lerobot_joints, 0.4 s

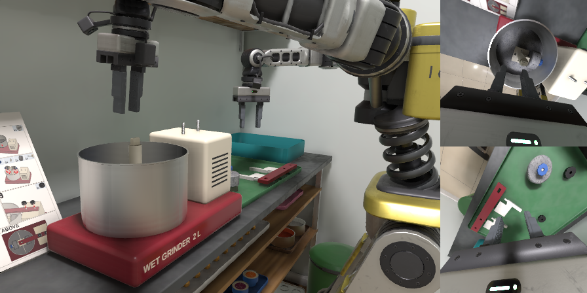R joints 94 51 -97 106 -88 86 -85, 435 -220 201, 0 0 -100, 65 76 0, 45. L joints 107 69 -95 108 -85 95 45, 421 330 293, 10 1 -100, 10 -100 0, 31. Torso joints 426. Base. Camera -46 781 348, 50 -84 -20, -86 -51 3
{"right_j1.pos": 94.0, "right_j2.pos": 51.4, "right_j3.pos": -96.8, "right_j4.pos": 105.7, "right_j5.pos": -88.4, "right_j6.pos": 85.6, "right_j7.pos": -85.1, "right_grip.pos": 41, "left_j1.pos": 107.1, "left_j2.pos": 69.1, "left_j3.pos": -94.8, "left_j4.pos": 108.3, "left_j5.pos": -84.8, "left_j6.pos": 94.8, "left_j7.pos": 44.8, "left_grip.pos": 28, "t1.pos": 425.6, "forward.pos": 0.0, "left.pos": 0.0, "turn_left.pos": 0.0}

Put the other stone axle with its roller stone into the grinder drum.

{"right_j1.pos": 89.6, "right_j2.pos": 42.4, "right_j3.pos": -97.9, "right_j4.pos": 101.6, "right_j5.pos": -91.7, "right_j6.pos": 81.9, "right_j7.pos": -79.9, "right_grip.pos": 41, "left_j1.pos": 107.1, "left_j2.pos": 69.2, "left_j3.pos": -94.8, "left_j4.pos": 108.3, "left_j5.pos": -84.8, "left_j6.pos": 94.8, "left_j7.pos": 44.8, "left_grip.pos": 28, "t1.pos": 425.5, "forward.pos": 0.0, "left.pos": 0.0, "turn_left.pos": 0.0}
